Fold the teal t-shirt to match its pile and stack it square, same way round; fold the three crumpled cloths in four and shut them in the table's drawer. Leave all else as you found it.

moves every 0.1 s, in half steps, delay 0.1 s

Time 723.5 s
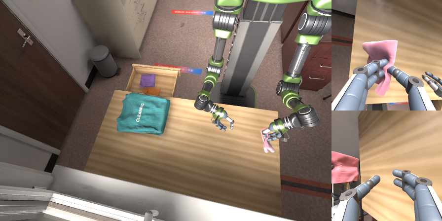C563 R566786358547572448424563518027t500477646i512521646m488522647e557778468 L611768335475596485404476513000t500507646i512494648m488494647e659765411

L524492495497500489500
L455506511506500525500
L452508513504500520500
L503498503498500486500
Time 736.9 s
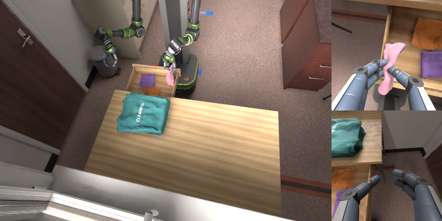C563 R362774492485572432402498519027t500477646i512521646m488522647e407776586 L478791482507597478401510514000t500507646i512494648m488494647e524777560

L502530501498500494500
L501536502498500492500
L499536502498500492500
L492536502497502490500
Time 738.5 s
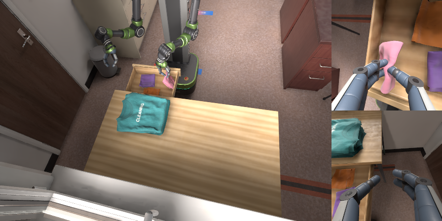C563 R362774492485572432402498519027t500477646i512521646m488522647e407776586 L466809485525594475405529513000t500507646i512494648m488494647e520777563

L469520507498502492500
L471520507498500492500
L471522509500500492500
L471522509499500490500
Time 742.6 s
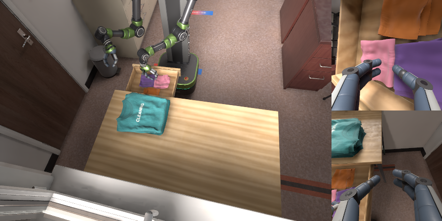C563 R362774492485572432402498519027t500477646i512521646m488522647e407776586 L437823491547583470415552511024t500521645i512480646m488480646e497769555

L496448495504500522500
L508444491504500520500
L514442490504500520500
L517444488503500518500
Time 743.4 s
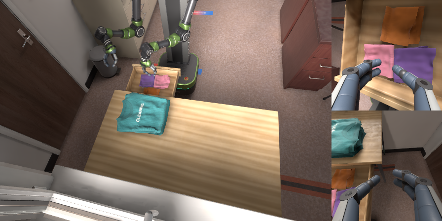C563 R362774492485572432402498519027t500477646i512521646m488522647e407776586 L437806488526593474406531514024t500521645i512480646m488480646e503771555

L537456485503500516500
L539456484502500514500
L539458484502500514500
L539458484504500513500
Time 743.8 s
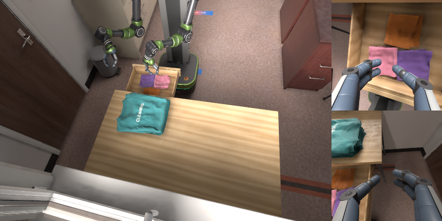C563 R362774492485572432402498519027t500477646i512521646m488522647e407776586 L443799486518595476403521514024t500521645i512480646m488480646e507772554

L539458484504500513500
L541458483504500513500
L539458484502500514500
L539458484502500514500
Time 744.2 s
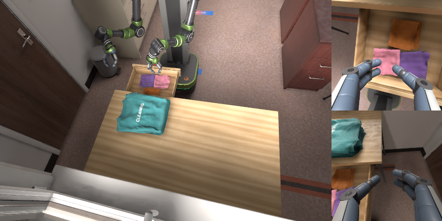C563 R362774492485572432402498519027t500477646i512521646m488522647e407776586 L449792483510597478402513515024t500521645i512480646m488480646e511772553

L537458485502500514500
L533464486503500511500
L526472490503500510500
L517482493
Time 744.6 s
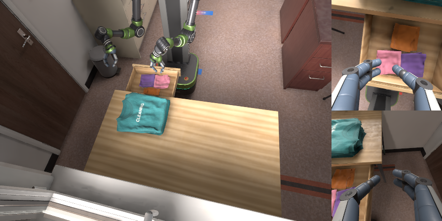C563 R362774492485572432402498519027t500477646i512521646m488522647e407776586 L455786480502598479401505515024t500521645i512480646m488480646e513773551

hold
hold
hold
hold
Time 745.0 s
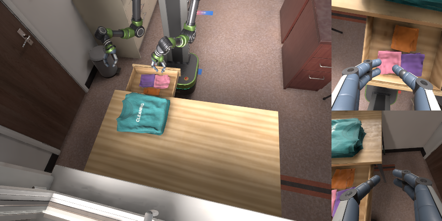C563 R362774492485572432402498519027t500477646i512521646m488522647e407776586 L456784479500598480401503515024t500521645i512480646m488480646e514772550

R516502499499496504500t500499500i500502500m500501500 L516496497498500501500
R533506498499490511500 L533490490
R555514496499482519500 L557484481495502504500
R574518495501478525500 L575478473495502506500
R584522494500474527500 L586476468493504506500
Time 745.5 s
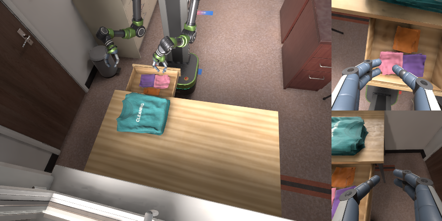C563 R365775492485571431401493515029t500476646i512523646m488523647e409777587 L460782477499598479401502515024t500521645i512480646m488480646e516773550

R590522494500472529500 L590474467493504504500
R591522496498472530500 L588476467493504504500
R592522500498472530500 L584478468493502504500
R588522509498474530500 L575482471
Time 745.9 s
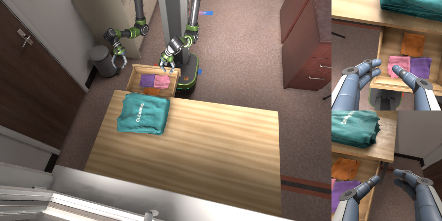C563 R380779490484568429403477500029t500476646i512523646m488523647e416778591 L475779472495597475401500517024t500521645i512480646m488480646e521773549

R586520514498474530500 L566484476494500502500
R584520521497476530500 L556488479
R585520525497476530500 L552490480
R586520528497476532500 L551492481498500501500
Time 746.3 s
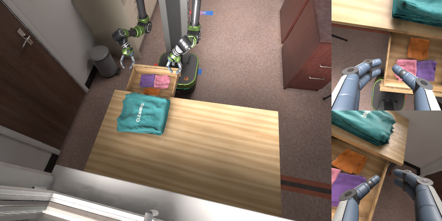C563 R394783492483565426409460486029t500476646i512523646m488523647e423779599 L486776467494596472402499518024t500521645i512480646m488480646e525773547

R586518528497476532500 L551492481498500501500
R585518531497476532500 L549492481
R583520533497476530500 L545492484496500499500
R581520540495476533500 L542494485
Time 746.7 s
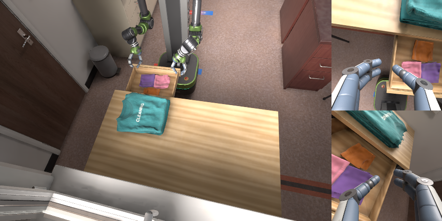C563 R408786496481560422421444476029t500476646i512523646m488523647e427779610 L494775464493596471402498518024t500521645i512480646m488480646e527772545

R577524548495476533500 L538496487
R573524555493478533500 L532496488498500501500
R568528561493480533500 L529496491498500501500
R564528566491482534500 L523496493496500501500
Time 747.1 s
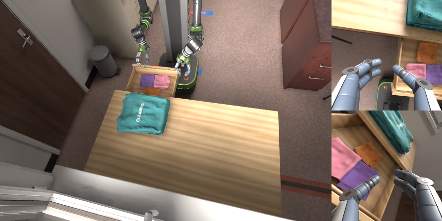C563 R421790503481555418437430468029t500476646i512523646m488523647e427777624 L501774461493595470402499518024t500521645i512480646m488480646e529772544

R561530571491484534500 L521498494
R560530576489484534500 L519498494
R558532576489484534500 L517498495498500501500
R557532573489482534500 L515498495
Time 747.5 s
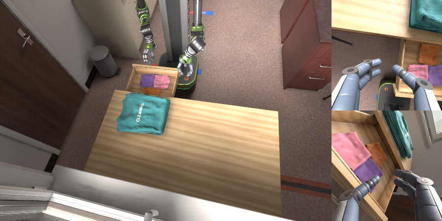C563 R432795514479547414455417466029t500476646i512523646m488523647e417772639 L505774459493595468402498518024t500521645i512480646m488480646e531772544

R554534569491482534500 L515500495498500501500
R551538564491484532500 L515500495498500499500
R545546560492486530500 L516500497
R538560549492490523500 L514498498498500501500
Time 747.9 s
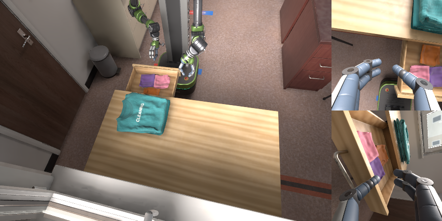C563 R441800526479538410476409467029t500476646i512523646m488523647e398767640 L507774458493594468402498518024t500521645i512480646m488480646e532772543

R530574543493494517500 L512498498
R523586535493496512500 L512498498
R517590530493496512500 L512500498
R513578523495496510500 L510500499
